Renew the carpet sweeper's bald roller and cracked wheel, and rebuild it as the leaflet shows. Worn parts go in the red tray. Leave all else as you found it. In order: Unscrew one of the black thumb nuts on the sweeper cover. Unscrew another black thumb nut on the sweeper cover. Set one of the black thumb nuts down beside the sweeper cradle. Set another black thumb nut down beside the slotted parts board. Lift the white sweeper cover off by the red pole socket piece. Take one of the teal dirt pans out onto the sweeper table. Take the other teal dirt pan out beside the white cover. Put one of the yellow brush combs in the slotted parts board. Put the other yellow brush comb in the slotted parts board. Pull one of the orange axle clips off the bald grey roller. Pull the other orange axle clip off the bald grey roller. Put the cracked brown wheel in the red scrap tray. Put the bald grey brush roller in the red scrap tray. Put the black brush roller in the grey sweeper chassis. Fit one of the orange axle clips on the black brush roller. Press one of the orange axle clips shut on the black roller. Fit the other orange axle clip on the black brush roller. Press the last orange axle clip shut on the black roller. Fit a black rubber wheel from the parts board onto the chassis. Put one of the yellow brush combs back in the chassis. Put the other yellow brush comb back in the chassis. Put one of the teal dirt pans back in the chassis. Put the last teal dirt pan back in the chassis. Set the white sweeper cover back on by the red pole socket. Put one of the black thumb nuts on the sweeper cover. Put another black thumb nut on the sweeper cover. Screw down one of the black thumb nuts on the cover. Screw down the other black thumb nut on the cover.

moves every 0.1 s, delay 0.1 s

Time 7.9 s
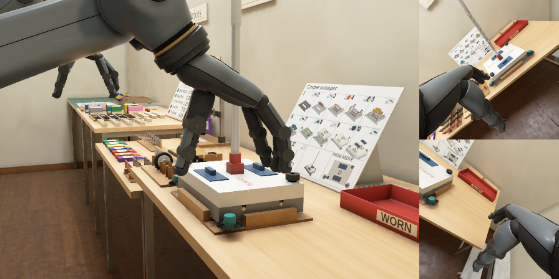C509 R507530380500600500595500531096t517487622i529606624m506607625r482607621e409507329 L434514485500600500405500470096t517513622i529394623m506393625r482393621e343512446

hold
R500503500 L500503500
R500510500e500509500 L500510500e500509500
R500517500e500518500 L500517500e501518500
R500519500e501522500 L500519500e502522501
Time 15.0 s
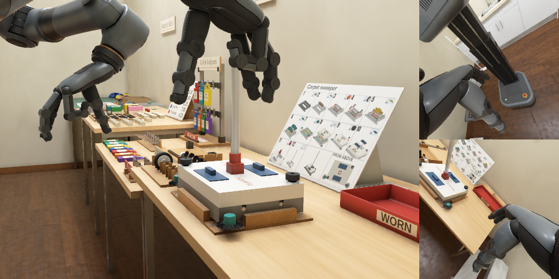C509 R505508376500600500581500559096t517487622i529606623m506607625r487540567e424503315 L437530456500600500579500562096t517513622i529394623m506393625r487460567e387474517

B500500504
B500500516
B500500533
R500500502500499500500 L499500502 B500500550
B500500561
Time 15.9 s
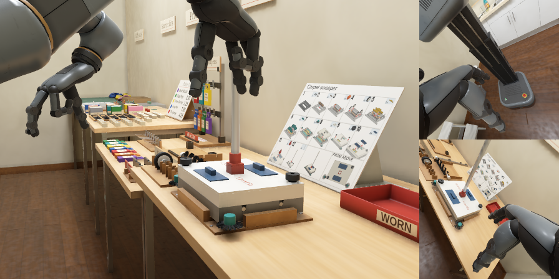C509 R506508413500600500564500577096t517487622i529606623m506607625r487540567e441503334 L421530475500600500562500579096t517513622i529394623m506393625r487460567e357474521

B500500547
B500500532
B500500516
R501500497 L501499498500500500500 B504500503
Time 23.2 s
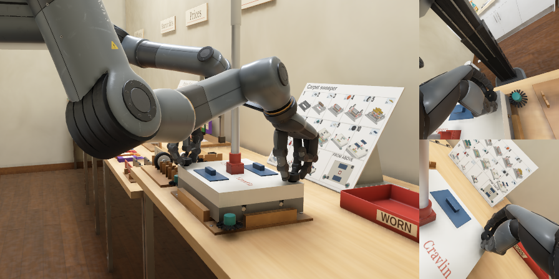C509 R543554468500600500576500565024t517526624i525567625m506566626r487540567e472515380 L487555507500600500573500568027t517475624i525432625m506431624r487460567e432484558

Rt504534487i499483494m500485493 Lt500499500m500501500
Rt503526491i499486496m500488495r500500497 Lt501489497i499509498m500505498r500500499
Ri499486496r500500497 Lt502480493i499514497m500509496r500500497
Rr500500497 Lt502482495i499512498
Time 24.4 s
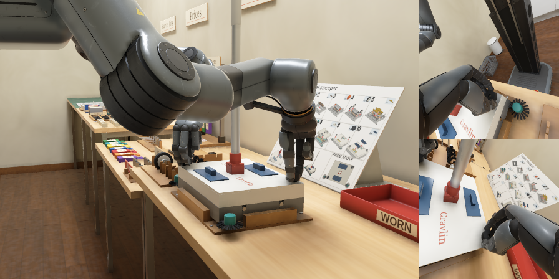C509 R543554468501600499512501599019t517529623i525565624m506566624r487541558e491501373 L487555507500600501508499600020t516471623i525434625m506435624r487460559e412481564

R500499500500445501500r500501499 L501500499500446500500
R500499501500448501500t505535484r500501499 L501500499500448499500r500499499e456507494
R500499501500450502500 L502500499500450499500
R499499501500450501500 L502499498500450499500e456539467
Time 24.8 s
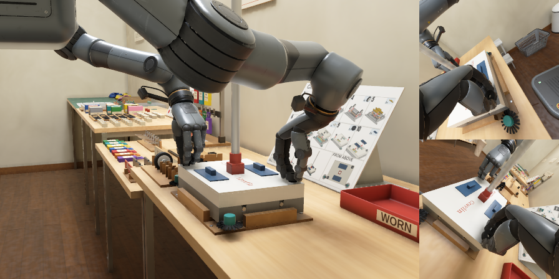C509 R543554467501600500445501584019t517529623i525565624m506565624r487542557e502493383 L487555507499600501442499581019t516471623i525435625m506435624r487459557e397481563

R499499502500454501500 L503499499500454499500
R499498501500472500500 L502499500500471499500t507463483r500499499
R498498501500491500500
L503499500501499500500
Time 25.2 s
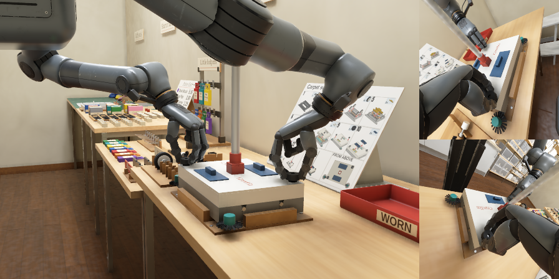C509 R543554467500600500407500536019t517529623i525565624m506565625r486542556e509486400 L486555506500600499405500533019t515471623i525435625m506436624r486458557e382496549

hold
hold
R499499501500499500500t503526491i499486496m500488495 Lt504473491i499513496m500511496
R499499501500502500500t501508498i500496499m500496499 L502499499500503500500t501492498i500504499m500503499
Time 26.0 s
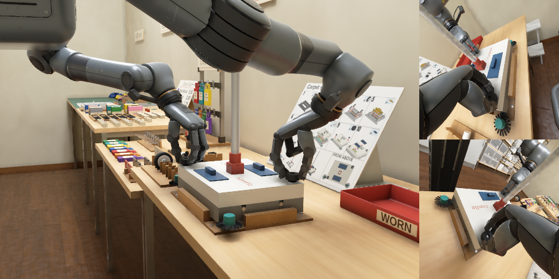C509 R543554468500600499427500569025t516525624i525567625m506566625r486542556e504492387 L487555506500600500426500567024t516476624i525435625m506435624r486457556e395482562

R499501499501552499500t501495500i501506500m500506500r500499502 L500500501500552500500t499505499i501493500m500493500r500501502
R499500500501554499500t501493500i501507500m500506500r500499505 L500499501499554501500t500506500r500501505e547498501
R499500501501555500500t500495500i500504500m500504500r500498506e464524476 L500499500499556501500t500504500r500500506
R499500501501555499500t500502500i500498500m500498500r500499508 L500498500499557501500t501498500i500501500m500500501r500502509
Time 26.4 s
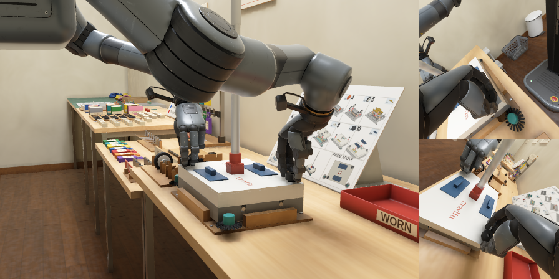C509 R543554467500600499497501600036t517521623i526573625m506572625r487541560e492500372 L487555507500600501492499600035t516480623i526428625m506428624r487458559e414479564

R499499502501555499500t500506500i499495500m500495500r500499506 L500499500499556501500t501494500i500505500m500504500
R499499502501555499500i499495500m500495500e455534519 L501499500499555501500
R500499501501540498500t500504500i499494500m500495500 L501499500500540501500t500496501i500505500m500505500r500500501
R500499500500519498500t500503500i499494500m500495500 L500499500500519501500t500497500i500505500m500505500
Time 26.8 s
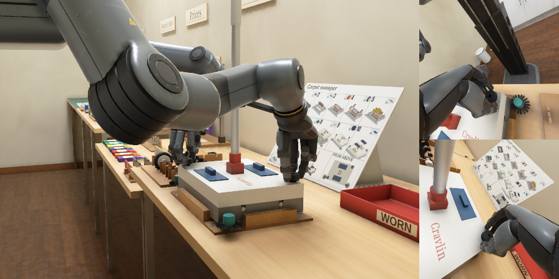C509 R543554468499600500568501573027t517525623i525569625m506568625r487540566e475513377 L487555506501600500565499576027t517475623i525432625m506431624r487460567e431481559

R500499500500506499500t500498500i499494500m500495500 L500500500500506501500t500497500i500500499
R500500500500502500500i500499500m500497500 L500500500500503501500t500501500i500499500
Rt500504499i500497499m500498499 L500500500500502500500t500496499i500503499r500500499
R499500500t501510498i500495498m500497498r500500498 Lt501492498i500506499m500503498r500500497
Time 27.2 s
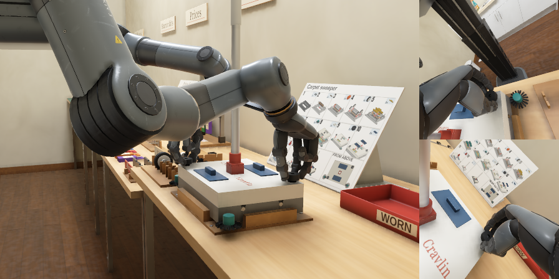C509 R543554468500600501575500566025t517523623i525565625m506565625r487540566e474514378 L487555506500600500573500568025t517475624i525432625m506434625r487460567e433482558

R499500500500485500500t501513497i500494498m500495497r500500497 L499500500500485500500t500493499m500503499
R500500500499462500500t501512498 L499500500500462500500t500493499m500503499r500500497
R500500499499448500500i499494498r500500497 L499499500500448500500t501492498r500500497
R500499499500445501500r500500497 L499500499500445500500t502491498m500504499r500500497
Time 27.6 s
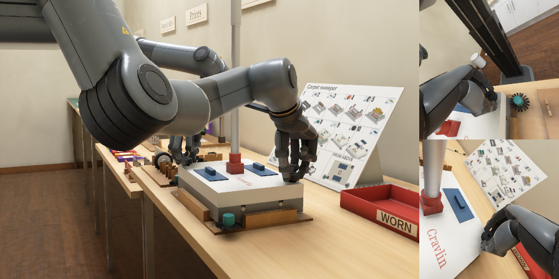C509 R543554468500600499547501588022t517526623i525564624m506564624r487540564e485505372 L487555507500600500543499590023t516474624i525434624m506435624r487460563e421481562

R501499498501445501500e541469506 L499500499500445500500t502490497i500504499r500500497e455489512
R501500498501445501500r500500497 L499500499500445500500t502489497i500505499m500505498r500500497
R501499499500447501500 L499500499500447500500
R501499499500450501500 L499500499500450500500r500499497e457508494
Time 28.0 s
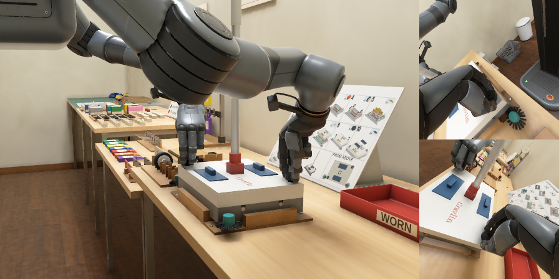C509 R543554467500600500468500595022t518527623i525565624m506565624r487540560e501494379 L487555507499600501464499593022t516473623i525434624m506435624r487460560e403477565

R501499499500451501500i499492498r500501498 L499500499500452500500t503489498
R501499499500450501500 L500499498500451499500e453540469
R501499499500455501500t500506499i500495499m500496499 L500499499500455499500t502493499i500503499m500503499
R501499499500474500500t500502500i500499500m500499500r500499501 L500499501501473499500t500498500i500501500m500501500r500500501
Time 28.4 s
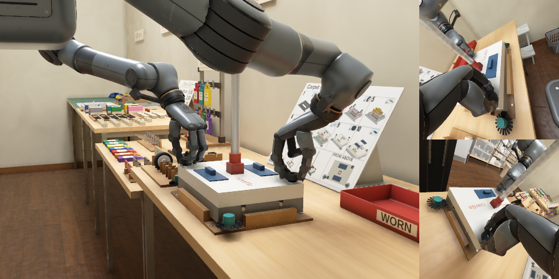C509 R543554467500600500417500556022t517527623i525565625m506565624r487541558e508488393 L487555506499600500416499554022t516473623i525435624m506435624r487459557e389487559

R500499500499497500500t500499500i500501500m500501500 L500499500501496499500t499501500i500499500m500499500
R500500500499523500500t500499500i500502500m500501500 L500500498501523500500t499502500i500499500m500499500
R500500500500541500500t500498500i500502500m500502500 L499501498500542500500t500502500i500498500m500498500
R500500500500547500500t500498500i500503500m500503500 L500501501500548500500t500502500i500497500m500497500
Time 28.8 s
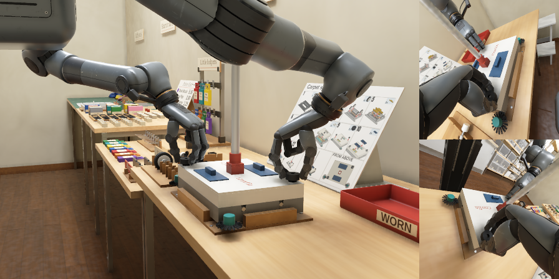C509 R543554467500600499418500557025t517525624i525567625m506566625r487540559e507489391 L486555506500600500416500554026t516475624i525433625m506433624r487459558e391484561

R500500500501548500500t500496500i501505500m500506500r500500502 L500500502500548500500t500504500i500495500m500495500r500501502e547468521
R500500500501550499500i500505500m500506500r500500505 L500499501500550501500m500495500r500501505
R499500500500553499500m500504500r500500505 L499499500499553501500t501503500i500497500r500501506
R498500501501554499500r500500505 L500498500498555500500r500500506
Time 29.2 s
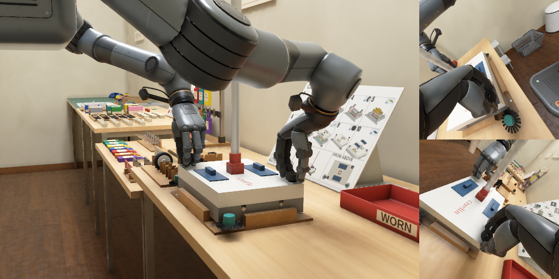C509 R543554467500600499468501595033t517522624i526572625m506572625r487540561e500495377 L487555507500600502464498593033t516478624i526429625m506429625r487460560e406476566

R498500501501554499500t500503500i500498500m500499500r500500504e462527487 L501498500498556500500t501497500i500501500m500501500r500500504
R499499502501555499500t500506500i499494500m500495500 L501499499499556501500t500494500i500505500m500505500
R500499502501555499500 L501500499500555501500
R499500501501539499500t500505500i499494500m500495500 L501500500500540501500t500495500i500505500m500505500
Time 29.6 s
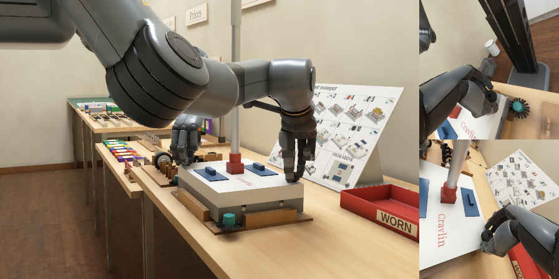C509 R543554467499600499546501589031t517523624i526571625m506572625r487540567e485505371 L487555507501600500543500590031t517477624i526429625m506429625r487460566e425478563

R499499501500518499500t500504500i499494500m500495500 L500499500500518501500t500499500i500505500m500505500
Rt500499500i500499500m500495500 L499500500500505500500t500501500i500501500m500505500
R500500500500502499500t500502499i500497499m500499499 L500500500500502500500t500502500m500502500
Rt501508498i500496499m500498499r500501498 Lt500495499i500503499m500501499
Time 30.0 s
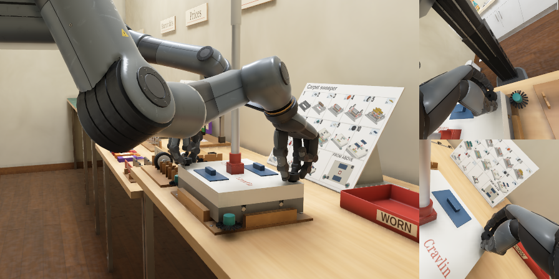C509 R543554468500600500575500566024t517526624i525566625m506566625r487540567e476512376 L487555507500600500572500569024t517475624i525433625m506435625r487460566e433479559

Rt501510498i500495499r500500497 Lt501491498i500505499m500503498r500500497
R500500500499485500500m500496499 L500500500501485500500t501492499m500503499
R500500500499462500500t501509498i500495499r500500497 L499500499501462500500t501493499i500505499m500503499r500500497
R500500499500448501500t501510498i500494499r500500497 L499500499500449500500t501492499m500503499r500500497
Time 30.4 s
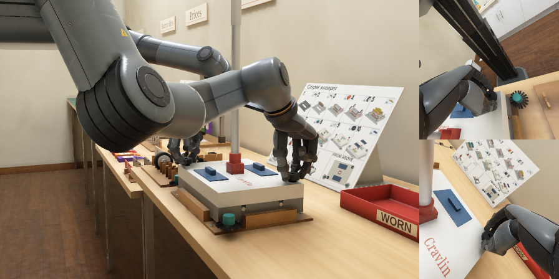C509 R543554468500600500564500577022t517527624i525565625m506566625r487540564e482507372 L487555506500600501561499579022t517473623i525433625m506435624r487460564e428479561

R501500499500445501500t501511497i500494498m500496498r500500497e544463492 L499500500500445500500t501491498i500505499m500503499r500500497
R501500499500445501500t501512497m500495498r500500497 L499500499500444500500t502489497r500500497
R501500499500445501500t500512497r500500497 L498501500500445500500t502489497i500506498m500504498r500500497
R502499499501446501500 L499501499500447500500e455498502
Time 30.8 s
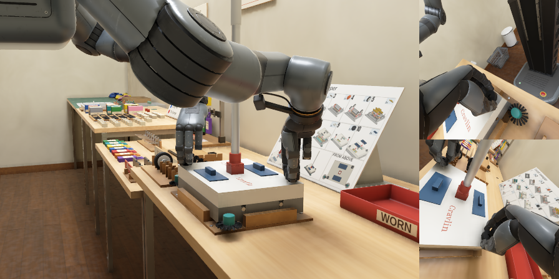C509 R543554467501600499488501599021t518528623i525565625m506566624r487540560e499493374 L487555507499600501483499599021t516472623i525434625m506435624r487460560e408476566

R501499499501449501500i499493498r500501498 L499500499500450500500r500499498e453514492
R501499500500451501500t499511497r500501498 L499500498500451499500m500504499r500499498
R501499500499450501500 L500499498500450499500e452541468
R501499500499455501500t499507498i500495499m500496499 L500499499500455499500t502493498i500504499m500503499
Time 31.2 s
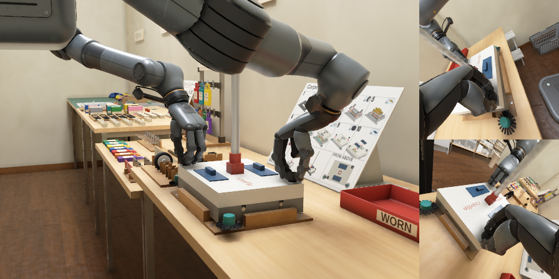C509 R543554467500600500429500571021t518528623i525565625m506566624r487541558e507488387 L487555507499600500427499568021t516472623i525434624m506435624r487459558e394482562

R500499500500474501500t500502500i500499500m500499500r500500501 L500499501501473499500t500498500i500501500m500501500r500500501
R500499500500497500500t501500500i500501500m500501500 L500499500501497499500t500501500i500499500m500499500
R500500500500522500500t501499500i500502500m500502500 L500500499500524499500t500501500i500499500m500498500
R500500500500541500500t501498500i500502500m500502500 L500501499500542500500t500502500i500498500m500498500
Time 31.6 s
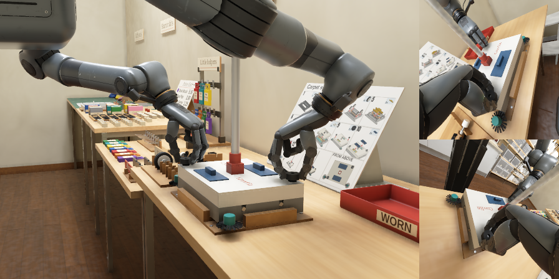C509 R543554467500600500408500539023t518527624i525566625m506567625r487541558e510484399 L486555506500600500406500535023t516474624i525433625m506435624r487459558e384493553

R500500500500548500500t500498500i500503500m500502500 L500500500500547500500t500502500i500497500m500497500e547457533
R500500500500548500500t500495500i501506500m500505500r500499502 L500500501500548501500t500505500i500495500m500495500r500501502
R499500500500549499500t499495500m500504500r500499505 L499500500499550501500t500505500m500495500r500501505
R499500500500552499500i500503500r500499506 L499498500499553500500r500501506
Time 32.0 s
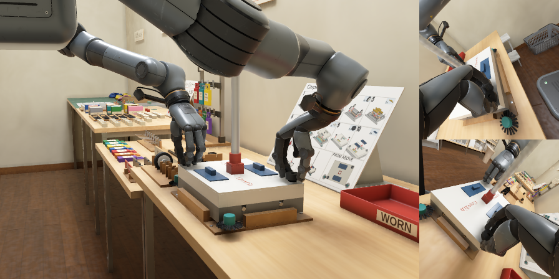C509 R543554467500600499459501591032t518523624i526572625m506571625r487540560e502492376 L487555507500600502455499589032t516478624i526429625m506430624r487459559e406475567

R498500501501554499500r500500505e467521472 L500498500498555500500t501501500m500498500r500500505
R498500502501554499500t499502500i500497500m500499500r500500504 L500499500499556501500t501497500i500501500m500501500r500500504
R498500502501555499500t499506500i499494500m500495500 L501499499499556501500t501494500i500505500m500504500
R499500502501554498500i499494500 L501499499500555501500
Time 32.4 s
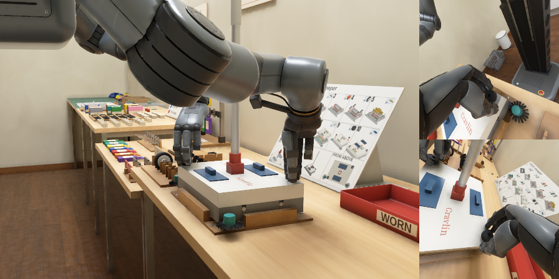C509 R543554467499600499537501593034t517522624i526572625m506573625r487540566e487503369 L487555507501600501533499594034t517478624i526428625m506428624r487460566e425478563

R500500501500539498500t500505500i499493500m500495500 L501499500500540501500t500495500i500505500m500504500
R500500501500518499500t500504500i499493500m500495500 L500500500500519501500t500496500i500505500m500504500
Rt500499500i500498500m500495500 Lt500496500i500501500m500504500
R500501500499502500500m500495500 L500500499500502500500t500500499i500501500m500500501
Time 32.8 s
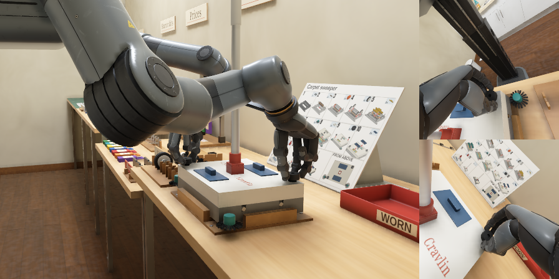C509 R543554468500600501574500567024t516526624i525566626m506566625r487540567e479510374 L487554507500600500572500569024t517473624i525433625m506433624r487460566e434479559

Rt501505499i500495499m500499499 Lt500495499i500503499m500501499r500500499
R499501500500501500500t501510498i499492498m500498498r500501498 L500500500500501500500t500491497i500505498m500503498r500500497
Rt502515497i499491498m500496498r500500497 Lt501489498i500506499m500505498
Rm500495498 Lr500500497
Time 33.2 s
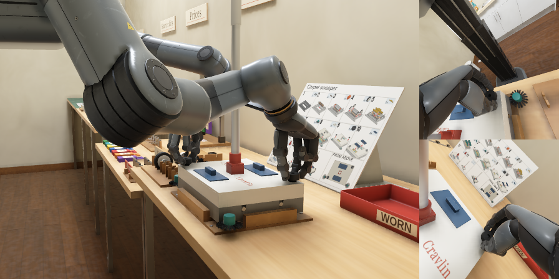C509 R543554468500600500576500565022t516526624i525565625m506565624r487540566e479510374 L487554507500600500573500568022t517472623i525433624m506433624r487460565e434479559

Rr500500497 Li500506499r500500497
R500500500i499491497r500500497 Lt500490497m500505498r500500497
Rr500500497 Lr500500497
R500500499500484500500r500500497 L499500499500484500500
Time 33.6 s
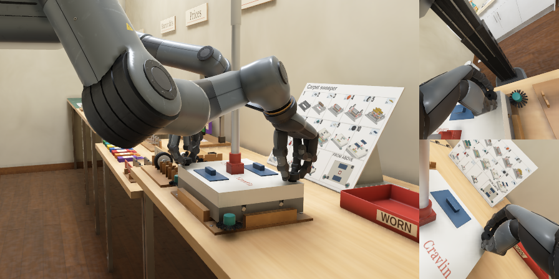C509 R543554468500600500576500565022t516527624i525565625m506565624r487540562e479510374 L487554507500600500573500568022t517472623i525434625m506434624r487460561e434479559

R500500499500461500500 L499500499500462500500r500499497
R500500499500448500500r500501497e539465482 L499500499500449500500
R500501498500445500500 L499500499500445500500
R501501498500445501500 L499500499500445500500t502489498m500504499r500499499
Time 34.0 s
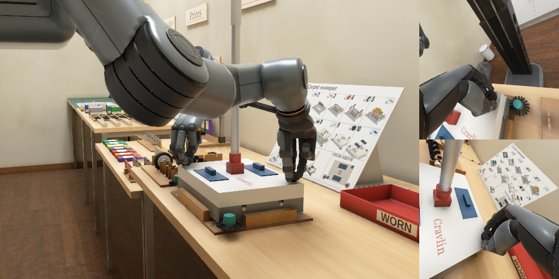C509 R543554468500600500528500596022t516527624i525565625m506565624r487541559e493497369 L487555507500600501525499597022t516473623i525434624m506434624r487459558e418478565

R501500498499445501500r500501499e534475525 L500501499501445500500
R501500499500447501500 L500501499500447500500e456499501
R501500499500449501500 L500500499500450500500r500499499e454516491
R501500499500451501500 L500500499500452500500
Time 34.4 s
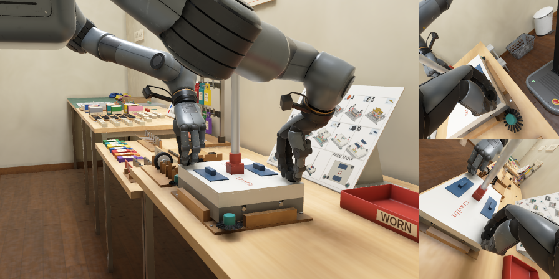C509 R543554468501600500459501591021t517527624i525565625m506565624r487542557e503490377 L487554507499600501455499589022t516472623i525435624m506434624r487458557e404476566

R501500499500450501500 L501500499500451499500e452542468
R501500499500456501500t501508498i499494499m500497499 L501500500501456499500t502493498i500503499m500503499
R500499499499474501500t500502500i500499500m500499500 L501499501501472499500t500498500i500501500m500501500
R500500499499497500500t500499500i500501500m500501500 L501500501501496499500t500501500i500499500m500499500
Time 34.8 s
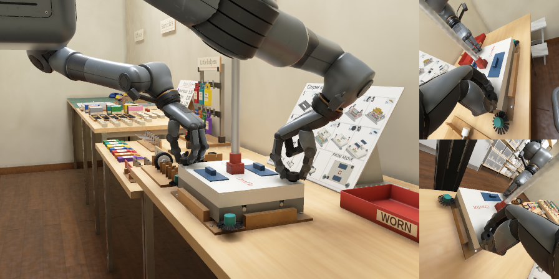C509 R543554467500600501408500539022t517527624i525566625m506565624r487542557e511483399 L486554506499600499406500535022t517473623i525434625m506434624r486457556e383493552

R500500500500522500500t500499500i500501500m500502500 L500501499501524500500t500502500i500499500m500499500
R500501500500541500500t500498500i500502500m500502500 L499501499501542500500t500502500i500498500m500498500
R500501499500548500500t500498500i500503500m500503500 L500501501500548500500t500502500i500497500m500497500
R500500499500549500500t500495500i501507500m500507500r500499502 L500501502500548501500t500505500i501495500m500495500r500501503e547468521
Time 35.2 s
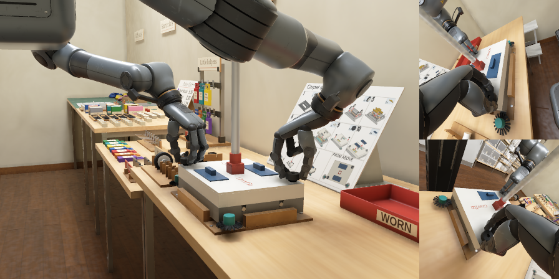C509 R543554467500600500423500563026t517525624i525567625m506567624r487542557e508486390 L486555506500600500421500561026t517475624i525433625m506432624r486457556e391484561

R500500500500549499500m500507500r500499505 L500500501500549501500t500504500r500501505
R499500501501551499500i500504499m500504500r500498506 L499499500499552500500i500497500r500501505
R498500501501552499500i500501499r500499506 L499498500498553500500i500498500r500501506
R498499501501552499500m500499500r500500505 L500498500499553501500r500501505
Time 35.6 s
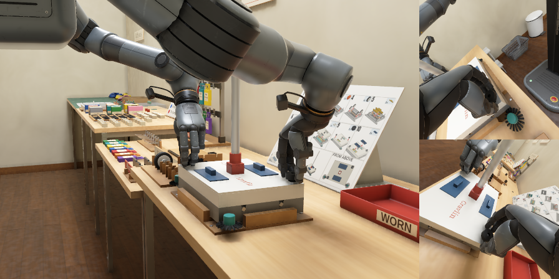C509 R543554467500600499496501600037t516520624i526574625m506574625r487540562e497494369 L487555507501600501491499600035t517479624i526428625m506427624r487459561e414476566

R498499502501552499500t500508500i500495500m500495500 L501499500500554501500t500494500i500505500m500505500r500501505
R499499502501553499500t500507499r500500502 L501500500500555501500
R500500501501543498500t500507499m500495500 L500500500500544501500m500505500r500500501
R500499501501523498500t500505500i500495500m500495500 L500499500500523501500t500495500i500505500m500505500
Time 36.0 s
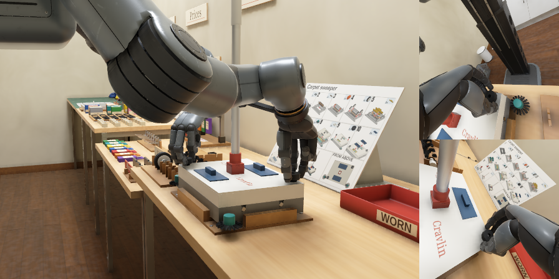C509 R543554467499600500566501575027t516526624i526569625m506570625r487540567e483507371 L487554506501600500563499577027t517475624i525432625m506432624r487460567e432479560

Rt500498500i500495500m500495500 Lt500498500i500505500m500505500
R500500501500502500500i500495500m500500499 L499500500500502500500t500501500i500501500m500505500
Rt501503499i500499499m500498499 L500500500500502500500t501496499i500502499m500501499
R499500500499501500500t501509499i500497499m500497499r500500498 Lt501490498i500503499m500502499r500500497
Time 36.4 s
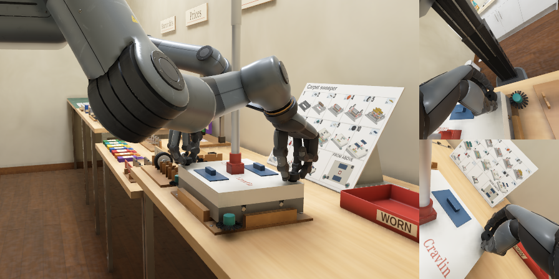C509 R543554468500600501575500566025t516525624i525566625m506567625r487540567e481508372 L487554506500600500573500569024t516475624i525434625m506435625r487460567e433480559

R499500499499489500500t501510498m500496499r500500497 L500500500500489500500i500504499
R500500500500466500500t501506499 L499500500500466500500r500500497
R500500500500451500500t500506498i500496499r500500497 L498500499500451500500i500505499m500504499r500500497
R500500499500447501500t500508498m500496499r500500497e540461493 L499500499500447500500t501491498i500506499r500500497e457491515
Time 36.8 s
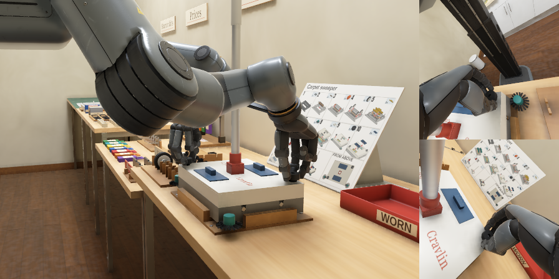C509 R543554468500600499558500581022t517528623i525566625m506567624r487540564e486504369 L487554507500600500556500583022t516473624i525433625m506435625r487460564e428479561

R501500499500447501500t500510498i500495499m500495499r500500497 L499500499500447500500t502489497m500505498r500500497
R501500499500447501500m500495498r500500497 L499501500500447500500t502487497i500506499r500500497
R501499499500448501500t500510497r500500497 L499501500500448500500
R501499500501449501500 L499501499500450500500t503488497r500499497e454510495
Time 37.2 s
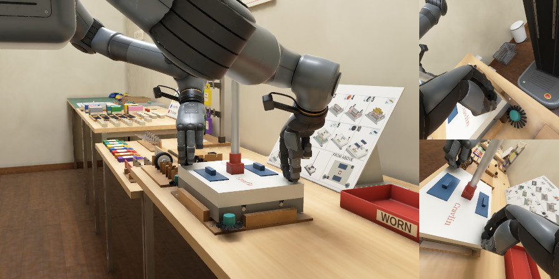C509 R543554467501600499484501599021t517528623i525566625m506566624r487540561e501489371 L487554507500600501480499598021t516472624i525434625m506435624r487460560e410476566

R501499500500451501500m500494498r500501498 L500500499500451500500i499507498e451527484
R501499500500451501500 L500500499500450499500
R501499500499451501500t499508499m500495499r500501499 L500500499500451499500t502490497i500506498r500499499
R500498500499465501500t500503499i500498499m500498499 L500500501500465499500t501495499i500502499m500502499
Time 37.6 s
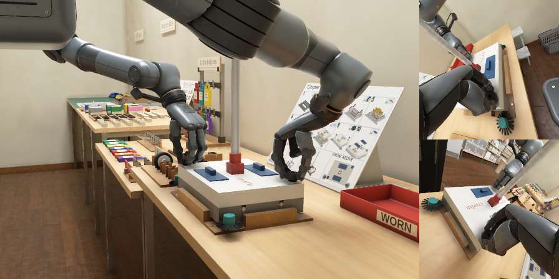C509 R543554467500600500417500555021t517528623i525566625m506567624r487541558e511483395 L487554506499600500415499552021t516472624i525434625m506435624r487459557e387489556

R500499500t500499500i500501500m500501500r500499501 Lt499500500i500499500m500499500r500500501
R500500500500513500500i500502500 L500500499501513500500t500501500i500499500r500501501
R500500500500536499500t500499500i500502500m500502500 L500500498501537500500t500502500i500498500m500498500
R500500499500546499500t500498500i500503500m500503500 L500500499500547500500t500502500i500498500m500497500e543456536
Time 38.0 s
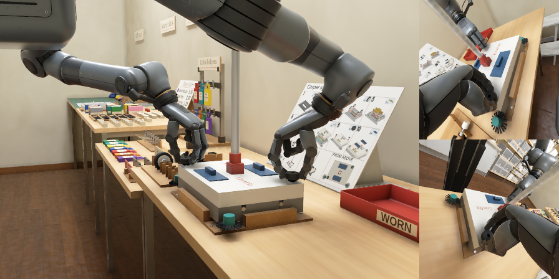C509 R543554467500600500410500544025t517526623i525567625m506568624r487540558e511483397 L486555506499600500409500541024t516474624i525432625m506434624r487458558e385490555

R500500499501547500500t500496500i500505500m500505500 L499501500500547500500t500504500i500495500m500495500
R499500500501548500500t500495500i500505500r500500504 L499500501499548500500t500506500i500495500m500494500r500501504
R499500500500549500500i500503500r500500505 L500498501499549500500r500501506
R499500500500550499500r500500506 L500498499499550500500t501502500
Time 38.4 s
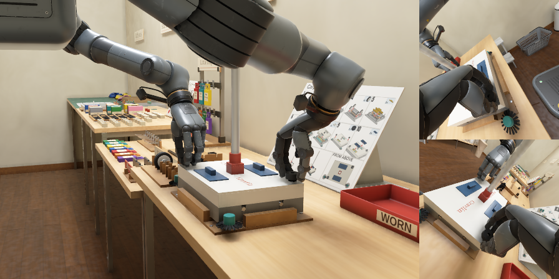C509 R543554467500600499469501595034t517522623i526573625m506572624r487540561e503489373 L487555507500600501465499593035t516479624i526427625m506428624r487460560e408475567

R499500501501550499500r500500504 L500499499499551501500r500500505
R498500502502549499500t500502500i500498500m500498500r500500503 L500499499499551501500t501496500i500502500m500502500r500500504
R498500502501551499500t500504500i500495500m500496500 L501499499499552501500t500494500i500505500m500505500
R498500502500551499500m500496500 L501500500500552501500
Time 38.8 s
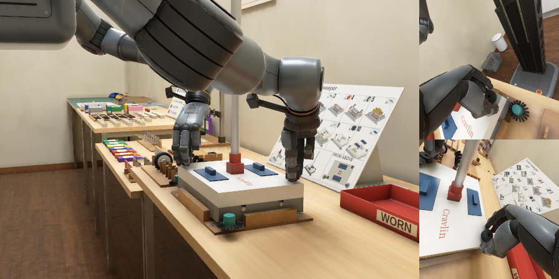C509 R543554467499600500541501591034t517522623i526572625m506572624r487540566e491499367 L487554507501600500538499593034t517479624i526427625m506428624r487460566e426478563

R500500501500535498500t500504500i500495500m500496500 L501499500500535501500t500495500i500505500m500505500
R500500500500515498500t500503500i500495500m500496500 L500499500500514501500t500496500i500505500m500505500
Rt500503500i500495500m500496500 L499500500500504500500t500496500i499505500m500505500
R500501500500501500500t500498500i500500499m500496500 L499500499500502500500t500499500i500501500m500501500
